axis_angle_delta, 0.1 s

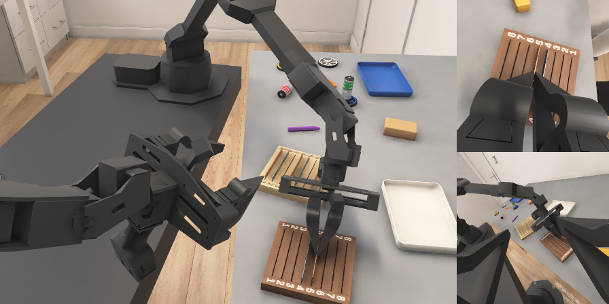R 311 -95 250, 50 81 -31, 82 -56 -13, 66. L 428 -11 41, -3 -56 -83, -100 7 -1, 0. Camera 394 -475 568, -18 78 -60, 97 23 0

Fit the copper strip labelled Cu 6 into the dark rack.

right rotation: -0.86 -0.33 0.40 0.1
left position: 0.0 0.1 -0.4; rotation: 0.43 0.90 0.03 0.4
